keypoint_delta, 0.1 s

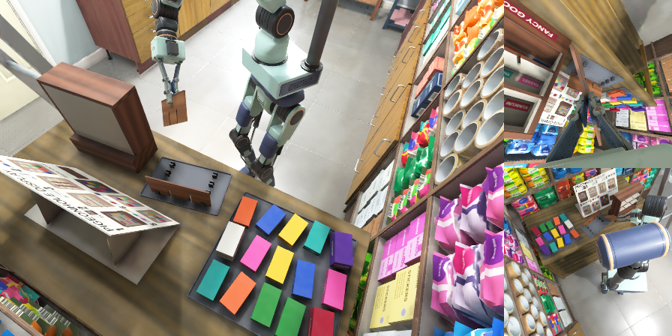R -229 593 693, 10 65 -75, 83 36 42, 4. Base. Camera 1656, 6 82 57, 100 -7 0

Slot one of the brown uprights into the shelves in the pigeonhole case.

R490514532492478485487474476
